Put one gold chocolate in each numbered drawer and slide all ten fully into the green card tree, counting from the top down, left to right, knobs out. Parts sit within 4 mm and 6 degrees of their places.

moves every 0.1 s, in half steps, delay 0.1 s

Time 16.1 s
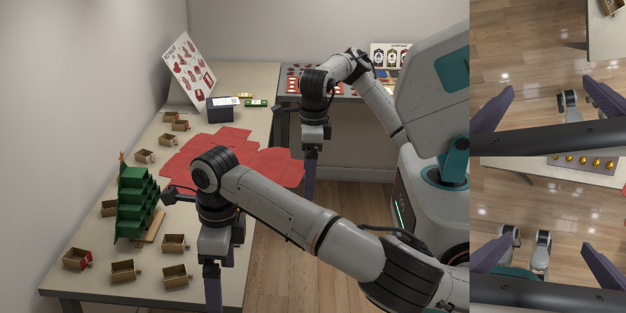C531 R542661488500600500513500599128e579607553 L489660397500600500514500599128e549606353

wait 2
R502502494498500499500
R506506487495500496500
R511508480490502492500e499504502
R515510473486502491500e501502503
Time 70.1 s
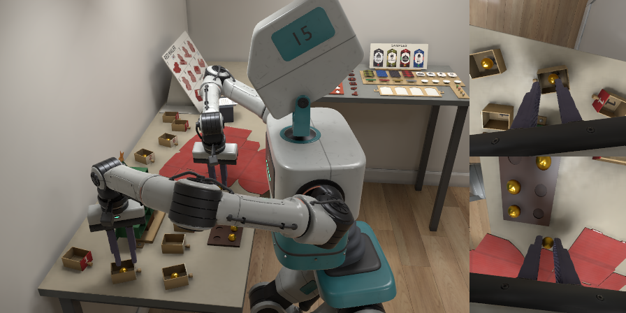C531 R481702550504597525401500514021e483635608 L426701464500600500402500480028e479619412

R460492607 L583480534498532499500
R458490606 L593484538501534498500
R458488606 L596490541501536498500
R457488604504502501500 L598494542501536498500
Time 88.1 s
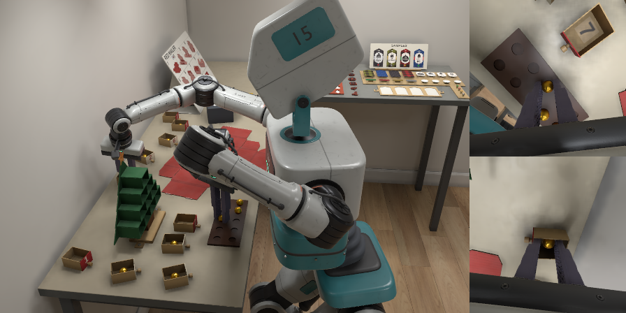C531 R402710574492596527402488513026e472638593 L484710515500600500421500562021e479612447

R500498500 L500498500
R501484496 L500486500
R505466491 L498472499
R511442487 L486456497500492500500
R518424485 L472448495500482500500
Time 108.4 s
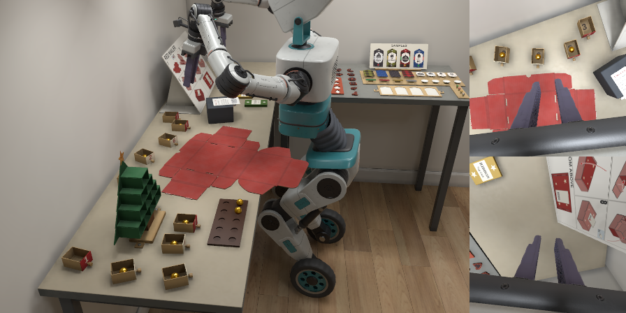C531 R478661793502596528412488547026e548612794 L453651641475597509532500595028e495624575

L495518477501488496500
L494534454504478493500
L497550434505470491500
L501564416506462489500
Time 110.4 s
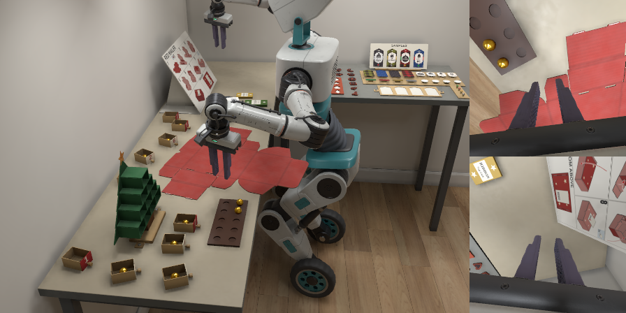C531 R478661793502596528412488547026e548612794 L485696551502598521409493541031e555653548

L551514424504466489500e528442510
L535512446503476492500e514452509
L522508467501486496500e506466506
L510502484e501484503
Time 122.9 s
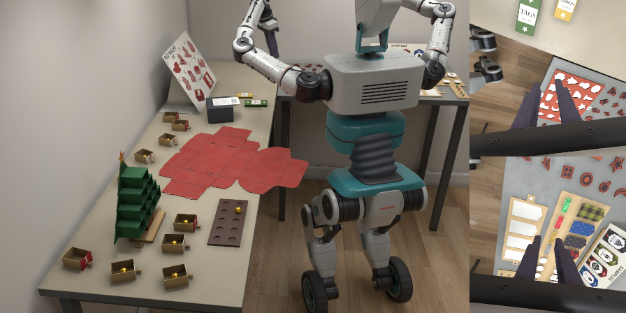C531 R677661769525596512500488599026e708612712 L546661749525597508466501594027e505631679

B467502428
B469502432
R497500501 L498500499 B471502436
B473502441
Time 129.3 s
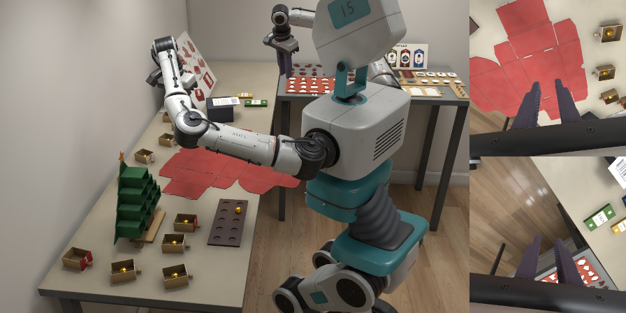C531 R546661685513596525439488578026e611612658 L455661589514597522415500553027e467631511

B508500518
B509500518
B509500517
B508500516
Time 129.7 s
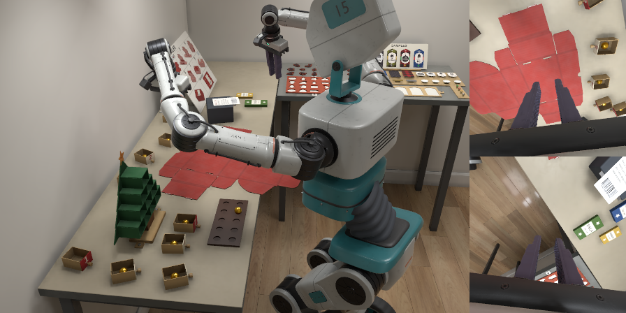C531 R536661685512596526435488575026e602612661 L450661583513597523413500549027e466631507

B507501516
L500500500 B507501516
B507500515
B507500514
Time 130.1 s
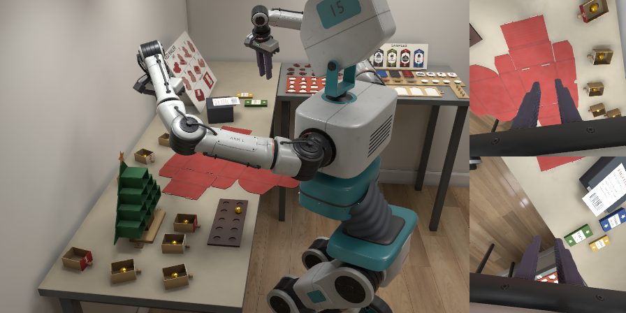C531 R526661684510596526431488571026e594612664 L445661578512596523410500544027e465631503

B506500513
R500500500 B506500511
B505500510
B504500509
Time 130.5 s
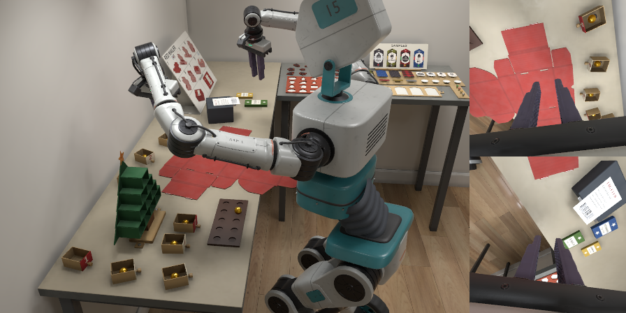C531 R519661683509596527428488569026e587612665 L442661575511597524409500541027e465632500

B503500507
B503500505
B502500504
hold
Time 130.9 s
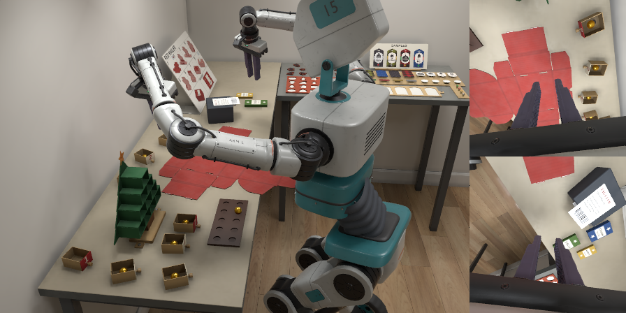C531 R515661683509596527427488567026e583612666 L440661573510597524408500539027e465631498

hold
B501500501
B502500503
B502500505
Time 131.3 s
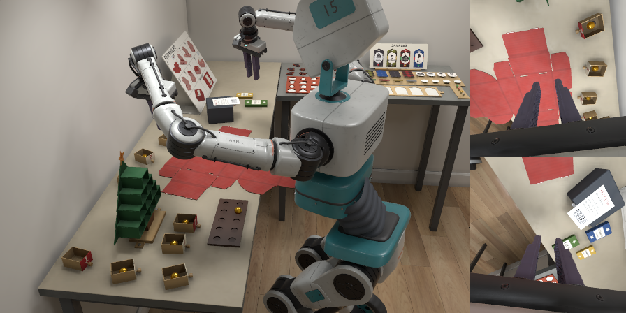C531 R514661683509596527427488567026e582612667 L440661572510597524408500539027e465631498

B502500506
B503500507
B504500508
B504500508
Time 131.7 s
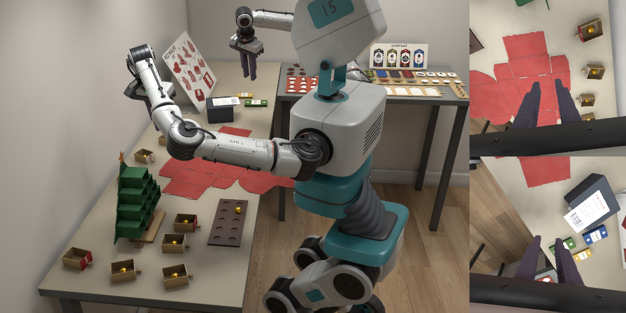C531 R510661682508596527425488566026e579612667 L439661570510597524407500537027e465631496

B504500508
B504500507
B503500507
B503500506
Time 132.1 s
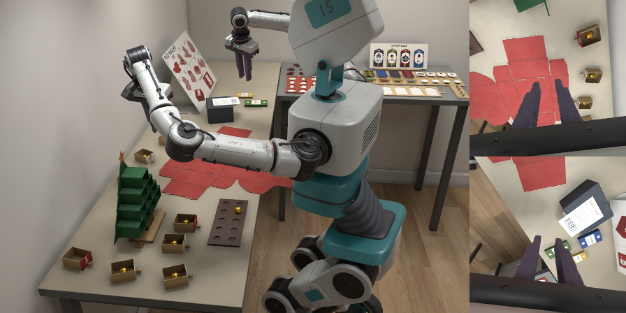C531 R506661681508596527424488564026e574612668 L437661568509597524406500535027e464631494

B502500505
hold
B501500501
hold
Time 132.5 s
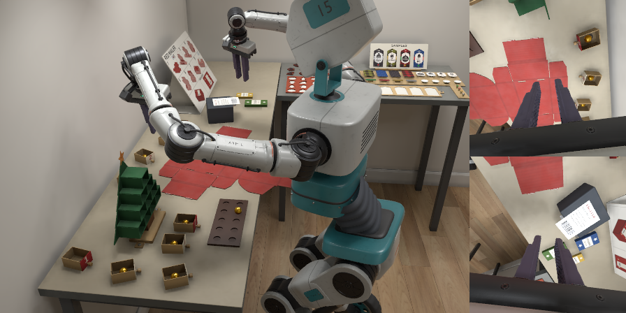C531 R504661681507596527423488563026e572612668 L436661566509597525406500533027e464631493

hold
hold
hold
B499500504
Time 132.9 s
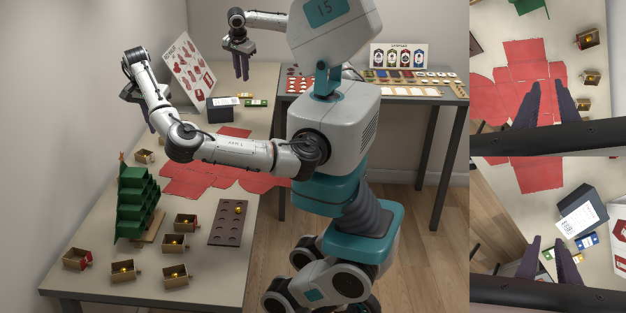C531 R503661681507596527423488563026e572612668 L436661566509597525406500533027e464631493

B497500511
B495500513
hold
hold
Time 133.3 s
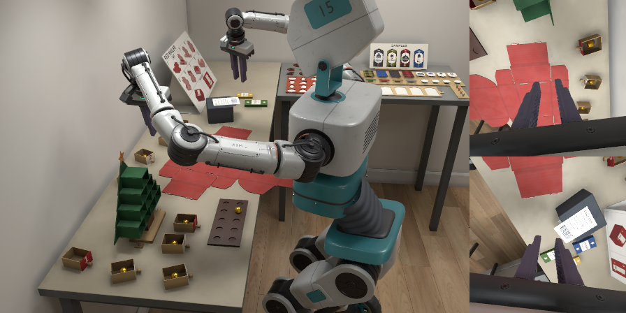C531 R501661678506596528421488561026e570612668 L436661562508597525405500531027e467631490

hold
hold
hold
L508504496500508500504
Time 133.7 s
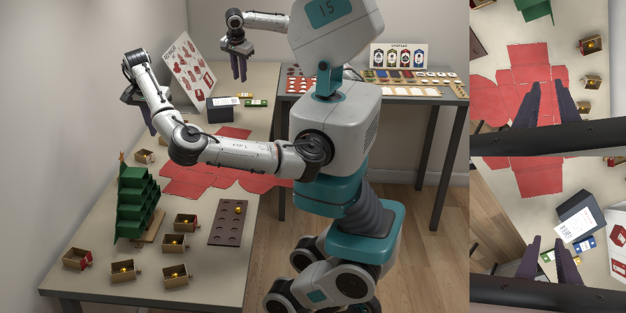C531 R501661678506596528422488561026e570612667 L436661562508597525405500531027e467631489

L517510493500520500500
L529516484500538500500
L541522478500554500500e503504478
L549528474500562500500e505502472
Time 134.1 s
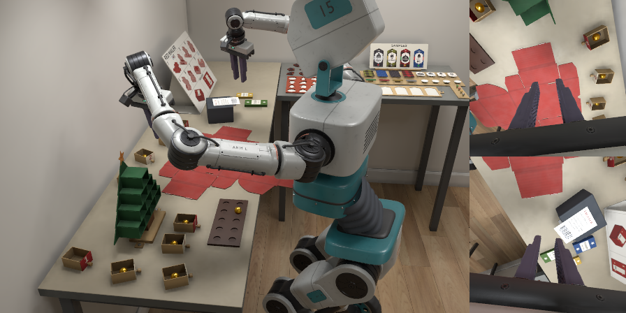C531 R501661678506596527422488561026e570612667 L441664560513597522414500550031e467633488

L551530473500566500500e506498475
L552532471500568500500e505500479
L552530471500570500500e504500482
L553530469501570498500e503500484
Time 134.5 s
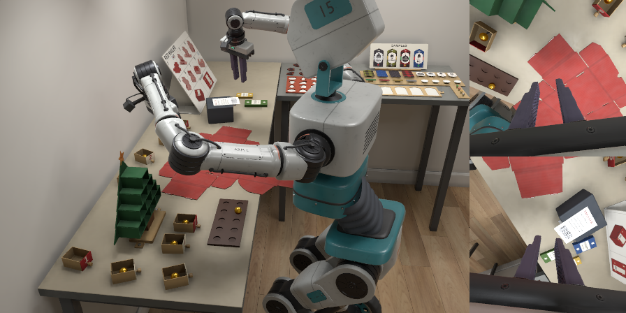C531 R501661678506596527422488561026e570613667 L452671554522597514449499586031e468633482

L550530470501568498500e505494485
L548530470498568499500e504500487
L550528470500568500500e506494487
L548530470500568500500e506494489
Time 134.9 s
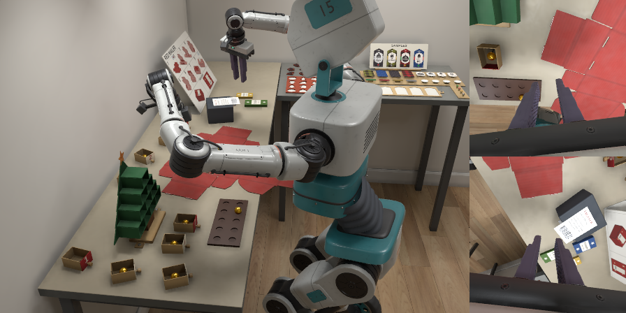C531 R501661678506596527422488561026e570612668 L464678547526597500499500600031e469633478

L546530469500568500500e503500492
L546530469498570499500e503498492
L546530469498570499500e503498492
L546528471500568500500e503502492
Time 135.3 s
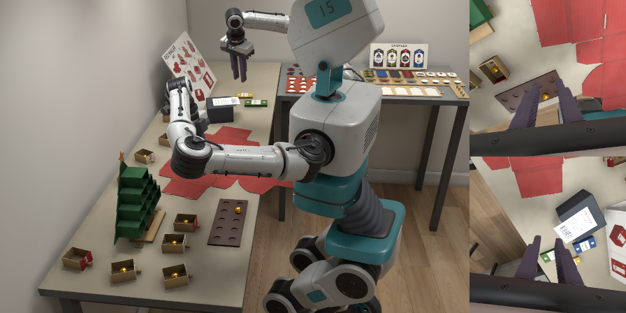C531 R501661678506596527421488561026e570612667 L474684540522597487549500587031e470632476

L546530471501568498500e501508492
L545530473501568498500e499510496
L544530475500568500500e498508499
L542530474500568500500
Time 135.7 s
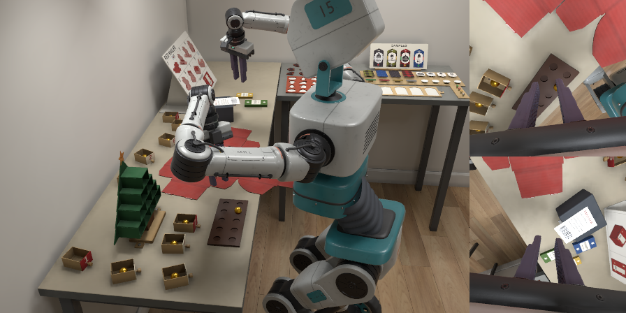C531 R501661678506596527422488561026e570612667 L484691534513597478586500551031e470633474

L542530474500568500500
L542530476500564500500
L539526479500558500500
L529518484499542497500
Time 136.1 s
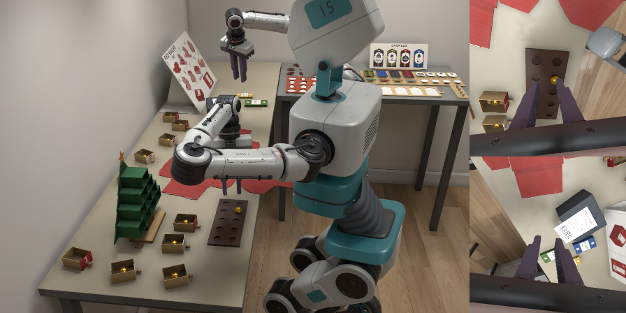C531 R501661678506596527422488561026e570612667 L493697529500597475600501503031e470636474

L516512489499526497500
L508506494500512500500
hold
hold
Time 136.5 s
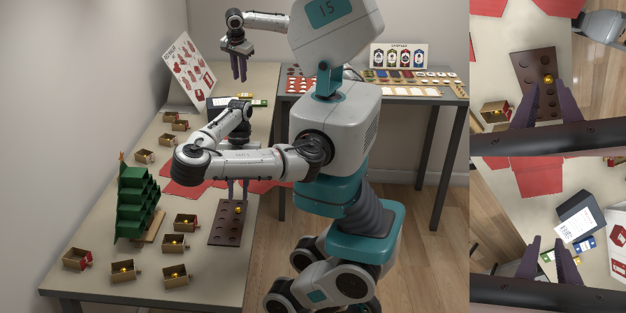C531 R501661678506596527422488561026e570612667 L497700527495597475599501485031e469637475

hold
L499508497
L499520496499500497500
L499534491
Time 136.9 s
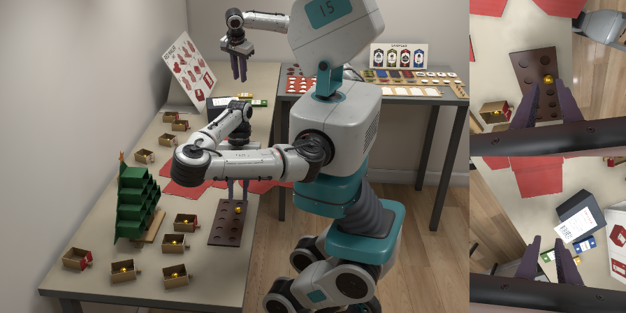C531 R501661678506596527422488561026e570612667 L496701526496597474599500486031e469637475

L498542489
L499536489
L500524494e501506490
L499512497
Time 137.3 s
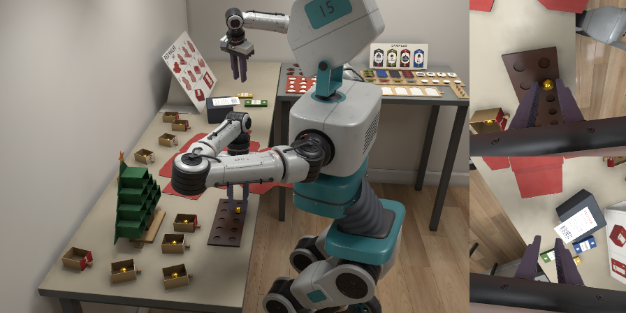C531 R501661678506596527422488561026e570612667 L496709524497597474599499486031e469642473

L499506497
hold
hold
L499498502500498500497
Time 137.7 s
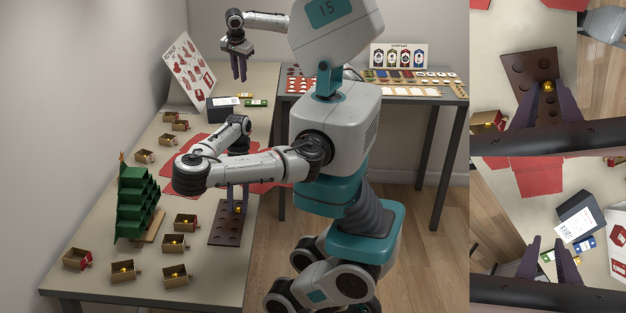C531 R501661678506596527422488561026e570612667 L496710524497597474599499486031e470642472

L499500502500498500496
L500500500
L500500500500500500497
hold
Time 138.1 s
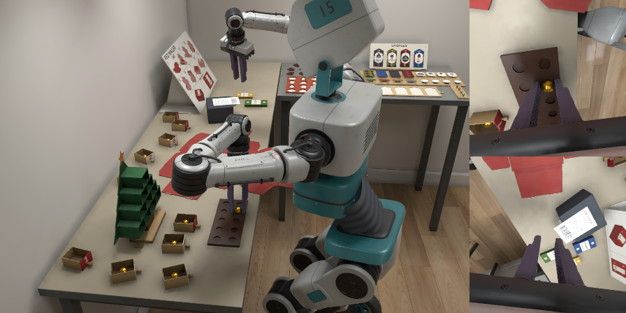C531 R501661678506596527422488561026e570612667 L496710524497597474599499487024e470642472

L500500500500500500497
hold
L500500500500500500497
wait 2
L500498500500500500496
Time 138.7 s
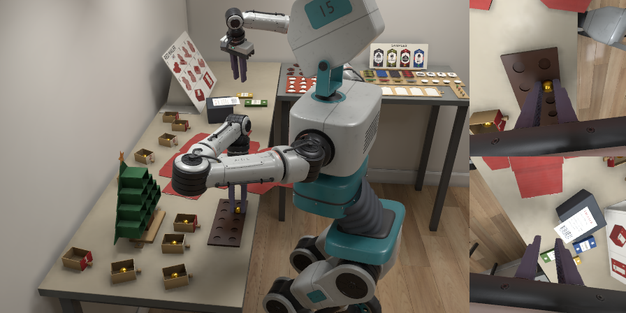C531 R501661678506596527422488561026e570612667 L496710524497597474599499487021e470642472

L501486503500500500509
L498470506
L486454504500502500500
L471440499
